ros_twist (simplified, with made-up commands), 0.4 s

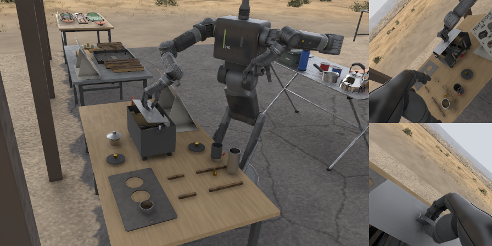R 648 -139 227, 17 -9 -98, 84 -50 20, 7, tips 14 36 124, 23 57 125, 6 58 125, -10 43 56, -22 42 51. L 455 338 444, 0 0 -100, -70 71 0, 96, tips 15 12 123, 24 -105 124, 6 -106 125, -10 -40 67, -22 -39 60. Base. Camera 1707 862 883, -72 -52 -45, -61 79 4

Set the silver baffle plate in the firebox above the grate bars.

right_twist: {linear: {x: -0.002, y: 0.002, z: -0.063}, angular: {x: 0.01, y: -0.02, z: -0.02}}
right_gripper: {position: 0.000}
right_thumb: {thumb_x: 0.000, thumb_y: 0.000, thumb_z: 0.000}
right_index: {index_x: 0.000, index_y: 0.000, index_z: 0.000}
right_middle: {middle_x: 0.000, middle_y: 0.000, middle_z: 0.000}
right_ring: {ring_x: 0.000, ring_y: 0.000, ring_z: 0.000}
right_little: {little_x: 0.000, little_y: 0.000, little_z: 0.000}
left_twist: {linear: {x: 0.000, y: 0.000, z: 0.000}, angular: {x: 0.00, y: 0.00, z: 0.00}}
left_gripper: {position: 0.096}
left_thumb: {thumb_x: 0.000, thumb_y: 0.000, thumb_z: 0.000}
left_index: {index_x: 0.000, index_y: 0.000, index_z: 0.000}
left_middle: {middle_x: 0.000, middle_y: 0.000, middle_z: 0.000}
left_ring: {ring_x: 0.000, ring_y: 0.000, ring_z: 0.000}
left_little: {little_x: 0.000, little_y: 0.000, little_z: 0.000}
cmd_vel: {linear: {x: 0.000, y: 0.000}, angular: {z: 0.000}}
